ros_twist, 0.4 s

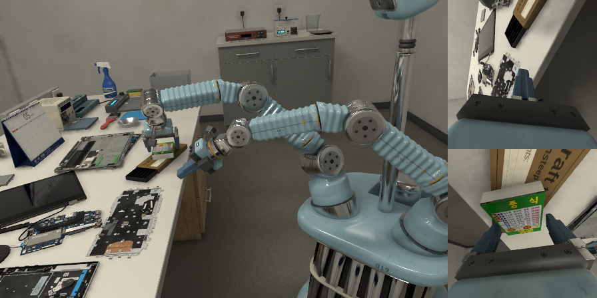R 413 -653 758, -31 -39 -87, 78 -63 0, 94. L 514 -413 765, 51 -65 -56, -55 26 -80, 0. Camera 1030 343 1231, -62 -67 -40, -71 70 -8

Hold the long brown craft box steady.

right_twist: {linear: {x: -0.011, y: -0.005, z: 0.019}, angular: {x: 0.00, y: 0.00, z: 0.00}}
right_gripper: {position: 0.094}
left_twist: {linear: {x: 0.000, y: 0.000, z: -0.001}, angular: {x: 0.00, y: 0.00, z: 0.00}}
left_gripper: {position: 0.000}
